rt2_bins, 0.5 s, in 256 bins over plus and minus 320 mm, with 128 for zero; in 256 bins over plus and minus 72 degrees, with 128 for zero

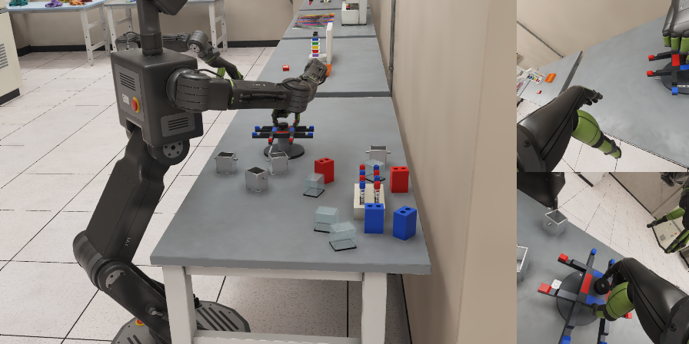R 498 6 960, -2 -1 -100, -64 77 1, 35, tips 15 14 124, 14 83 125, 6 44 74, -10 40 66, -22 39 59. L 422 276 1048, 0 0 -100, -100 0 0, 96, tips 15 12 123, 21 -106 124, 4 -106 125, -13 -107 122, -28 -104 102. Base. Camera -640 -1640 1606, 48 79 -38, 84 -54 -5

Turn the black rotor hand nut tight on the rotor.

0 139 125 128 128 128 128 168 128 128 128 128 127 128 128 128 128 128 128 128 128 128 128 128 128 128 128 128 128 0 128 128 128 128 128 128 128 128 128 128 128 128 128 128 128 128 128 128
